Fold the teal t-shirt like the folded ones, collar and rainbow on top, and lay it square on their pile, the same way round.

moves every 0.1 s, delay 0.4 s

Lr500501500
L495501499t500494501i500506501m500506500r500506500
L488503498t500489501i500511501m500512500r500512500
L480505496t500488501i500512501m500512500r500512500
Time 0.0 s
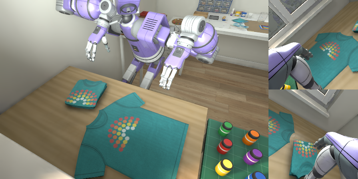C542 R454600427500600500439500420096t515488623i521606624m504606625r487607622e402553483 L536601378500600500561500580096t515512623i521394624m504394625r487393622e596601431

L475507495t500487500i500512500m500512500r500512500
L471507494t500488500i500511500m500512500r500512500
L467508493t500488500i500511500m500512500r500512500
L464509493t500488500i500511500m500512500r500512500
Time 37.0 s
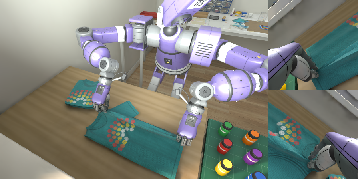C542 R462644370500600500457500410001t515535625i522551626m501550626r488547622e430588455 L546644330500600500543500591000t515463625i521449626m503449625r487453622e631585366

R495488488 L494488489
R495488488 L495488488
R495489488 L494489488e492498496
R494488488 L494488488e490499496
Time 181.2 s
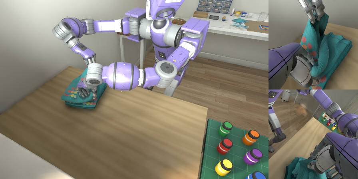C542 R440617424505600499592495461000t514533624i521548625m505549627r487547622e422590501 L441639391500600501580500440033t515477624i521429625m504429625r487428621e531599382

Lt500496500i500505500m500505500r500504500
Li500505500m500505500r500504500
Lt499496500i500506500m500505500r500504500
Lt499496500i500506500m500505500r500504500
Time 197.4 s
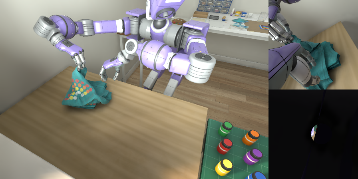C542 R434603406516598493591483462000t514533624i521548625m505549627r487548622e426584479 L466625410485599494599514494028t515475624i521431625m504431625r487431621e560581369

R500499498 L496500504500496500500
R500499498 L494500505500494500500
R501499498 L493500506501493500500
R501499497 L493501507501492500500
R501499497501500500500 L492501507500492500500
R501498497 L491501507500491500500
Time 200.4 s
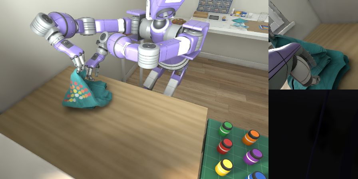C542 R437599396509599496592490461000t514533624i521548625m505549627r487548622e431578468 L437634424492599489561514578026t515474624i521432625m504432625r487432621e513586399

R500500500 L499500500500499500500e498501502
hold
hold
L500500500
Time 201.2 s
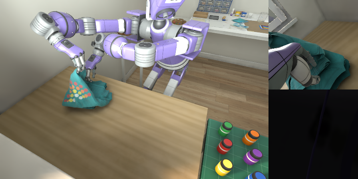C542 R437599395508600497592491461000t514533624i521548625m505549627r487548622e432578467 L434636424493599489555514582026t515474624i521432625m504432625r487432621e511586403

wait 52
L499502499500501500500
L497503499500502501500
L496505499500502501500
L496506499501502501500e500508499
L495506499501503501500e501512498
L494506498501503501500e502512498
L495506498501503501500
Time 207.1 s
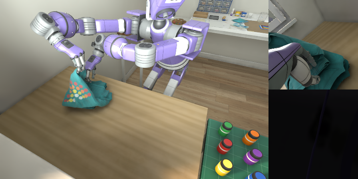C542 R437599395508600497592491461000t514533624i521548625m505549627r487548622e432578467 L433636424492599489557514581026t515474624i521432625m504432625r487432621e511587402

L495506499500503501500
L496505499500503501500
L497504499
hold
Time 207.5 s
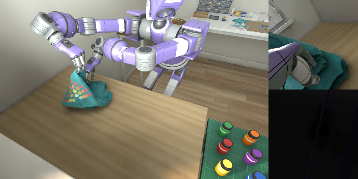C542 R437599395508600497592491461000t514533624i521548625m505549627r487548622e432578467 L431639423490599491560514579026t515474624i521432625m504432625r487432621e512591402

hold
L500500500
hold
hold
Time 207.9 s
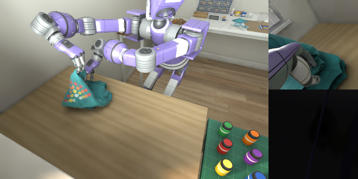C542 R437599395508600497592491461000t514533624i521548625m505549627r487548622e432578467 L430641423489599491562514577026t515474624i521432625m504432625r487432621e512593401

hold
L500501500
hold
L500502500
hold
L500502500
Lt500501500
hold
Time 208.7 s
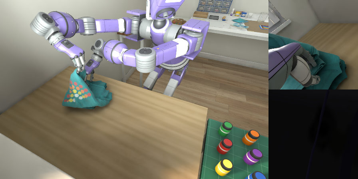C542 R437599395508600497592491461000t514533624i521548625m505549627r487548622e432578467 L430641422489599491562514577026t515474624i521432625m504432625r487432621e512593401

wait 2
Lt500499500i500501500m500501500r500501500
Lt500496500i500504500m500504500r500504500
Lr500504500
Lt500496500i500504500m500504500r500504500
Lt500496500i500504500m500505500r500504500
Li500504500r500504500
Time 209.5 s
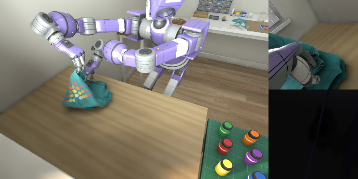C542 R437599395508600497592491461000t514533624i521548625m505549627r487548622e432578467 L430642422489599491562514577026t515474624i521432625m504433625r487432621e512593401

Lt500496500i500505500m500505500r500504500
Lt500496500i500505500m500505500r500504500
Lt500496500i500505500m500505500r500504500
L500501500t500496500i500505500m500506500r500505500
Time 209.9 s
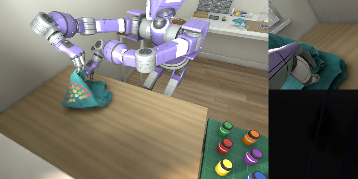C542 R437599395508600497592491461000t514533624i521548625m505549627r487548622e432578467 L429642422489599491562514577015t515468624i521437625m504438625r487437621e512593401

Lt500496500i500506500m500506499r500505500
Lt500496500i500506500m500507499r500505500
L500502501t500495500i500507499m500501499r500505500
Lt500494500i500508498r500505500
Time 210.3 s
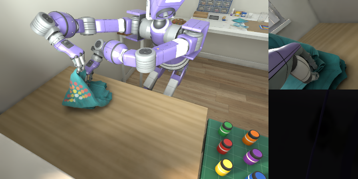C542 R437599395508600497592491461000t514533624i521548625m505549627r487548622e432578467 L429642422489599491562514577008t515465624i521442626m504442626r487442621e512593401

Lt500493499i500504499r500505500
Lt499492499
Lt500487496i499509497m500504499
Lt502475489i498517493m501508497
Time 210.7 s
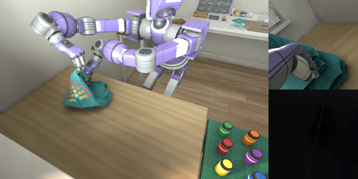C542 R437599395508600497592491461000t514533624i521548625m505549627r487548622e432578467 L429642422489599491562514577001t515462625i521446626m504445626r487448622e512593401

L500501500t504464481i497524489m501511495
Lt505465481i498525489m501510495
hold
L500502500
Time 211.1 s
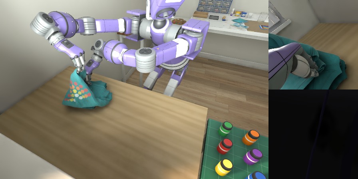C542 R437599395508600497592491461000t514533624i521548625m505549627r487548622e432578467 L429642422489599491562514577000t515459626i521446627m504445625r487453622e512593401

Li498520490
hold
hold
L500501500
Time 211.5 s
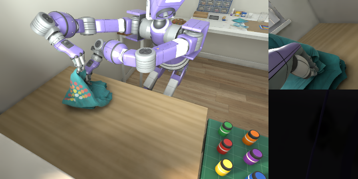C542 R437599395508600497592491461000t514533624i521548625m505549627r487548622e432578467 L429642423489599491562514577000t513456624i521451625m505446625r487453622e512593401

hold
hold
hold
hold
L500502500
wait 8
L500500500500500501500
L499499501500500502500
L498497501499499503500
L497496502499499503500
L497496503499499503500
L496496503498499504500e498504503
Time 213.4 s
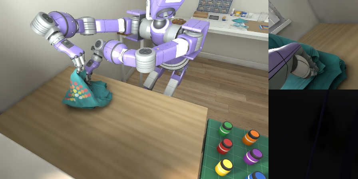C542 R437599395508600497592491461000t514533624i521548625m505549627r487548622e432578467 L429642423488599491562514577000t513456624i521451625m505446625r487453622e512593401

L496497503498499504500e499509503
L496498504499499504500e499509503
L495498504499500504500e499505503
L495500504499500504500
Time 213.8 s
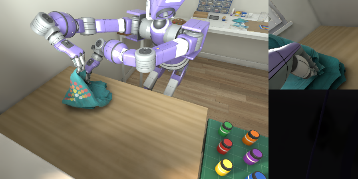C542 R437599395508600497592491461000t514533624i521548625m505549627r487548622e432578467 L428640423484598490561518578000t513456624i521451625m505446625r487453622e512593402

L495501504499500503500
L494501504500500503500
L494501505500500503500
L494502505500500503500
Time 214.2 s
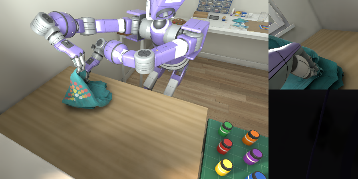C542 R437599395508600497592491461000t514533624i521548625m505549627r487548622e432578467 L426639425478597487559523578000t513456624i521451625m505446625r487453622e511596403

L495502504499500503500
L495502504e498507505
L496502504500500502500e498509505
L497502503e500510503
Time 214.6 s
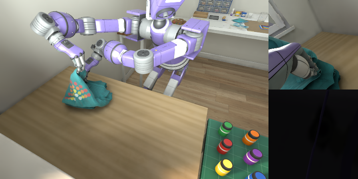C542 R437599395508600497592491461000t514533624i521548625m505549627r487548622e432578467 L423639427473595487557527577000t512456624i521451625m505446625r487453622e510597406

L498501501
hold
hold
hold
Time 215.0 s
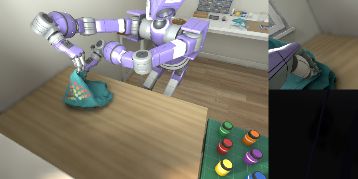C542 R437599395508600497592491461000t514533624i521548625m505549627r487548622e432578467 L421640428471595486556529577000t512456624i521451625m505446625r487453622e509600407

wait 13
L500500501t506472485i498517492m500508496r500499500
L500499501t504488494i499505497m500501498r500492501
L500499501t503508500i500491500m500493500r499484502
L500498501t503515501i500486501m500491501r500489500
L501498502t504517502i500483501m500492501r501492499
L501497502t502512501i500490500r501496499
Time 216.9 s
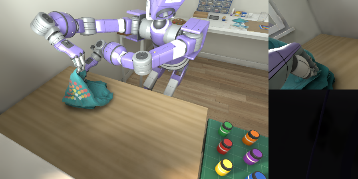C542 R437599395508600497592491461000t514533624i521548625m505549627r487548622e432578467 L421640429470594486556529577000t512455624i521451625m504445625r487452621e509601408

Lt500503500i500497499m500499500
L500498501i500501500r500498500
L500498501
L500498501i500501500
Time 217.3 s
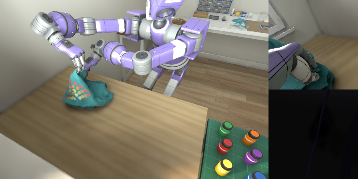C542 R437599395508600497592491461000t514533624i521548625m505549627r487548622e432578467 L421640429470594486556529577018t515470625i521436626m504436626r487439622e509601408

hold
hold
hold
L502496501499501499500t500505500i500495500m500495500r500495500
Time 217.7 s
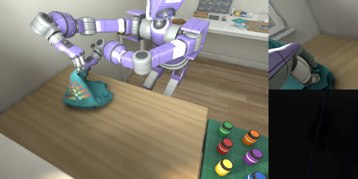C542 R437599395508600497592491461000t514533624i521548625m505549627r487548622e432578467 L421639430470594486556529577019t515471624i521436626m504436625r488436622e509600408

L503491502
L504488502499502498500
L505488502499503497500r500498500
L506488502499503498500
L506489502500504498500
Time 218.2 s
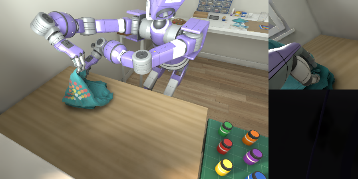C542 R437599395508600497592491461000t514533624i521548625m505549627r487548622e432578467 L422637430471595485557529577026t515474624i521433625m504432625r488432622e508599408

L507492501500505497500
L509495501500505498500
L512496500500505498500
L514496499500506497500e508495487
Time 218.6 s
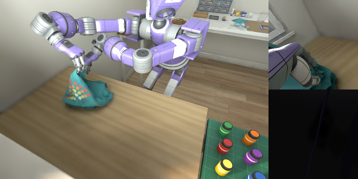C542 R437599395508600497592491461000t514533624i521548625m505549627r487548622e432578467 L424632431473595486562528573029t515475624i521431625m504431625r488430622e509597406

L516496498499507497500e510493484
L518497497499508497500e512489482
L520497496500509497500e515485479
L521497495500508497500e516487480
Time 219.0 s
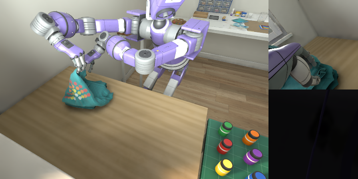C542 R437599395508600497592491461000t514533624i521548625m505549627r487548622e432578467 L428630431475596488568526569029t515475624i521431625m504431625r488430622e511596403

L522498494500508497500
L523498492500509497500
L523498491500509496500
L523498490499510496500
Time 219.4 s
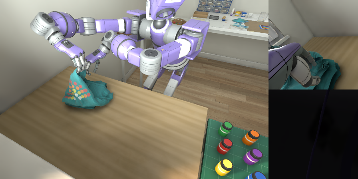C542 R437599395508600497592491461000t514533624i521548625m505549627r487548622e432578467 L438628430478597490578524558029t515475624i521431625m504431625r488430622e518590393

L520499489499509497500
L519500488500509497500e523496483
L517500488500509497500e523497484
L516500487500509497500e523504486
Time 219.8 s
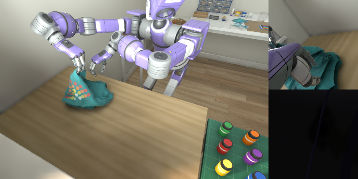C542 R437599395508600497592491461000t514533624i521548625m505549627r487548622e432578467 L448627426482598492586520546029t515475624i521431625m504431625r488430622e528589384

L515501487500509497500e523507487
L515503487500509497500
L515504486500508498500
L513504486500508498500
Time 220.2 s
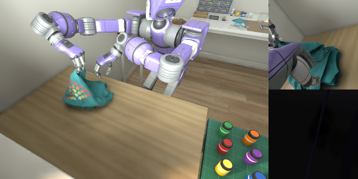C542 R437599395508600497592491461000t514533624i521548625m505549627r487548622e432578467 L456627421485599494593517534029t515475624i521431625m504431625r488430622e538589377

L513505486500508498500
L513505486501508498500
L512505486501508499500
L510506486500508499500
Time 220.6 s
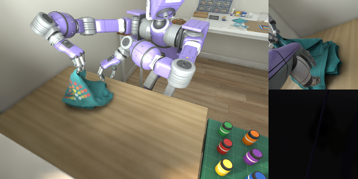C542 R437599395508600497592491461000t514533624i521548625m505549627r487548622e432578467 L462628416487599495596514524029t515475624i521431625m504431625r488430622e546591373

L510506486500507499500
L509506487501506499500e519499496
L508506487501506499500
L507506488500506499500
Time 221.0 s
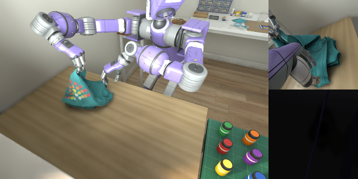C542 R437599395508600497592491461000t514533624i521548625m505549627r487548622e432578467 L467631410488599497599512511029t515475624i521431625m504431625r488430622e556593369

L507506489500506499500
L506505490501505499500
L505505490501504499500
L503504492500503499500
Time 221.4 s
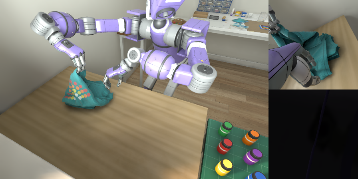C542 R437599395508600497592491461000t514533624i521548625m505549627r487548622e432577467 L471633404490599499599510501029t515475624i521431625m504431625r488430622e565593367

L502502495
hold
hold
hold
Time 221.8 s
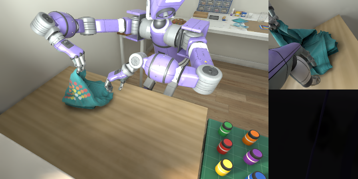C542 R437599395508600497592491461000t514533624i521548625m505549627r487548622e432578467 L474636400491600500599509494029t515475624i521431625m504431625r488430622e570594367

hold
hold
L500500501
hold
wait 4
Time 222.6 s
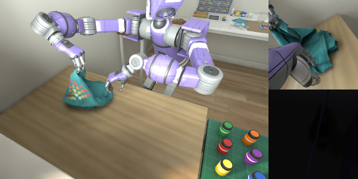C542 R437599395508600497592491461000t514533624i521548625m505549627r487548622e432577467 L474636400491600500599509494029t515475624i521431625m504431625r488430622e571594367

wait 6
L499501502500501500500t500498500i500502500m500502500r500502500
L498502504499502500500t500495500
L497503505499502499500t500498500
L497504506498501499500t500496499i500502499m500502499
L496505506498501499500t500501500i500501500m500501500
L496506507499502499500i500500501
L496507507499502499500i500499501
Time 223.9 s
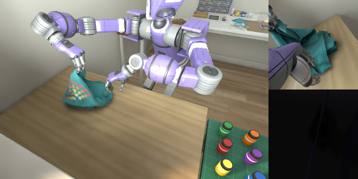C542 R437599395508600497592491461000t514533624i521548625m505549627r487548622e432577467 L473636401491600500599509492026t515474624i521433625m504432625r488432622e570594367

L496508507498502500500
L496509507
L497510506499501499500
L497510505
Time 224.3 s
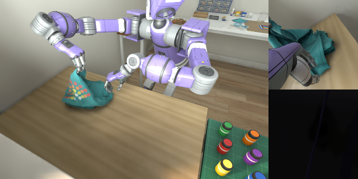C542 R437599395508600497592491461000t514533624i521548625m505549627r487548622e432577467 L472638403493600498599507490023t515472624i521434625m504434625r488432622e566595367

L496510504500500500500
L497510503
L498511503
L498510503
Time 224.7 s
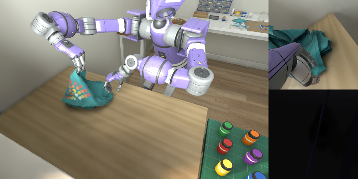C542 R437599395508600497592491461000t514533624i521548625m505549627r487548622e432577467 L470643406494600496599505487024t515473624i521433626m504434625r488432622e562598368

L498510502e497502501
L499509501
L499506501
L500504501
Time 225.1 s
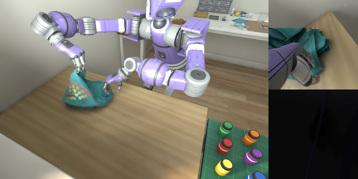C542 R437599395508600497592491461000t514533624i521548625m505549627r487548622e432577467 L469647407494600496599506488024t515473624i521433626m504434625r488432622e561600369

hold
hold
hold
hold
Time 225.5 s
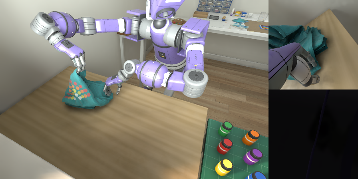C542 R437599395508600497592491461000t514533624i521548625m505549627r487548622e432578467 L468650408494600496599506488024t515473624i521433626m504434625r488432622e560601369

hold
L500501500
L500502499
L500502500
L500502500
L500502500
L499502500
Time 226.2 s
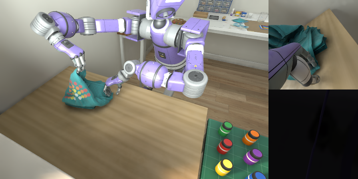C542 R437599395508600497592491461000t514533624i521548625m505549627r487548622e432578467 L468651408494600496599506488024t515473624i521433626m504434625r488432622e560602369

L500502500
L500502500
Lm500499500
hold
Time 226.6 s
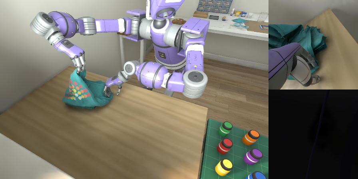C542 R437599395508600497592491461000t514533624i521548625m505549627r487548622e432578467 L468652408494600496599506488024t515473624i521433626m504434625r488432622e561602369

hold
Lt500495500i500506500m500505500r500505500
hold
Li500506500m500505500r500505500
Lt500496500i500507500m500505500r500505500
Lt500496500i500507500m500505500r500505500
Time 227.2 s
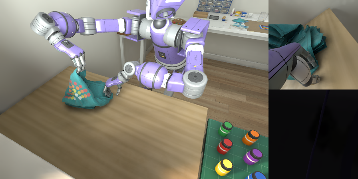C542 R437599395508600497592491461000t514533624i521548625m505549627r487548622e432578467 L468652408494600496599506488024t515473624i521433626m504433625r488432622e560602369

Lt500496500i500507499m500505500r500505500
Lt500496500i500508499m500505500r500505500
Lt500496500i500507499m500505500r500505500
Lt500496500m500505500r500505500
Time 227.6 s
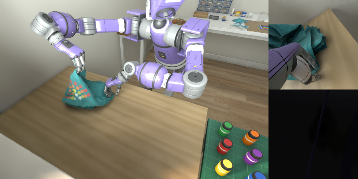C542 R437599395508600497592491461000t514533624i521548625m505549627r487548622e432578467 L468652408494600496599506488011t515467624i521441626m504440625r488439622e560602369

Lt500495500i500505499m500505500r500506500
Lt500494500m500506500r500506500
Lt500492499m500506499r500505500
L500502500t500489497i499507498m500503498
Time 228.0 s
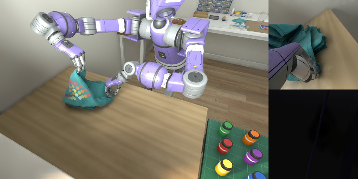C542 R437599395508600497592491461000t514533624i521548625m505549627r487548622e432578467 L468652408494600496599506488001t515463625i521448626m504446626r488446622e560602369

Lt502476490i498514494m500507496
Lt504464483i497521490m501510494
Lt505462481i497523489m501511494
hold
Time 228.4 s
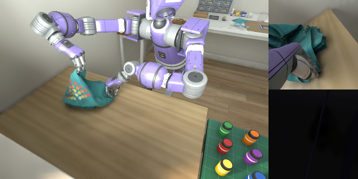C542 R437599395508600497592491461000t514533624i521548625m505549627r487548622e432578467 L468652408494600496599506488000t515463626i522449626m504450626r487452622e560602369

hold
Lt504461481
hold
L500502500
hold
